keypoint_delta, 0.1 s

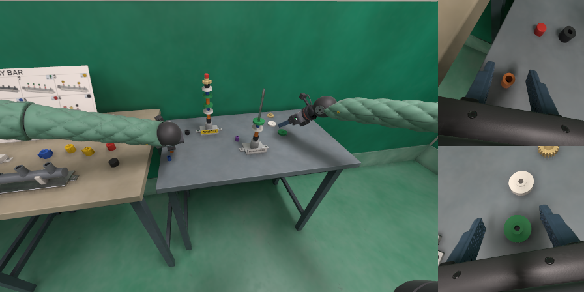R 349 471 759, -43 71 56, 79 0 61, 76. L -228 490 611, -26 71 66, 93 0 36, 45. Camera 545, 0 64 77, 100 0 0

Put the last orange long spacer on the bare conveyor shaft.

R500500500 L499523501493499497509499503
